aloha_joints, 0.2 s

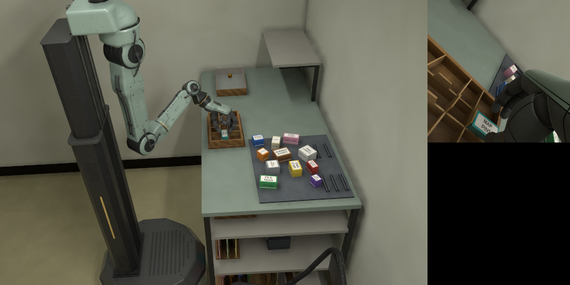R joints -48 -7 119 -39 -89 38, 438 206 84, 9 -21 -97, 99 -3 10, 35, tips 19 29 149, 31 83 151, 8 83 150, -14 52 68. Torso joints 716. Base. Camera 359 -1313 1178, 1 79 -61, 100 -5 -5
[-0.840, -0.116, 2.083, -0.673, -1.557, 0.670, 0.31, 0.019, 0.029, 0.149, 0.031, 0.083, 0.151, 0.008, 0.083, 0.150, -0.014, 0.052, 0.068, 0.716, 0.000, 0.000, 0.000]

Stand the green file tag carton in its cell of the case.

[-0.696, -0.134, 2.146, -0.593, -1.528, 0.562, 0.47, 0.019, 0.018, 0.149, 0.031, 0.094, 0.150, 0.008, 0.094, 0.150, -0.014, 0.049, 0.076, 0.716, 0.000, 0.000, 0.000]
